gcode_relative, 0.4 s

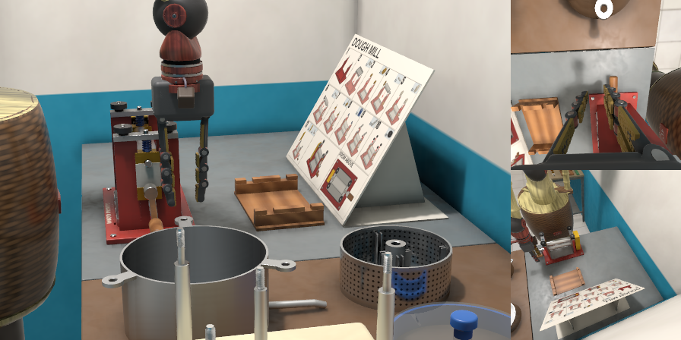R 388 -179 96, -1 -1 -100, -99 11 1, 34. Camera 126 -1412 523, 28 91 -30, 95 -30 -1

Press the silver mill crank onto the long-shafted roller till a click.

G91 G1 X0.2 Y-0.3 Z9.8
